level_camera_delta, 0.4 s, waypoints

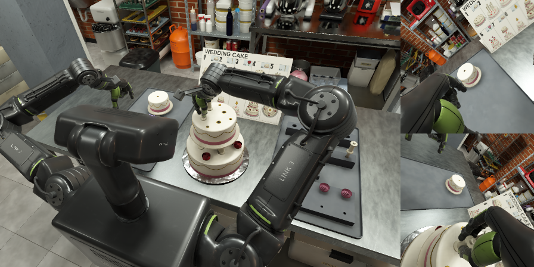R -32 557 668, 4 100 4, -39 -3 92, 6, tips 15 33 124, 24 53 125, 6 56 125, -10 43 56, -22 42 51. L -333 581 773, 0 100 -1, -38 -1 -92, 57, tips 15 2 124, 15 -96 126, 6 -44 74, -10 -40 66, -22 -39 59. Base. Camera 826, -5 70 71, 100 7 0

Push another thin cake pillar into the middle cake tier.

R501500500499500500508t500495500i500505500m500505499r500500500l501500500 L501500500t501499500i500500500m500500500r500500500l500500499 B500500500
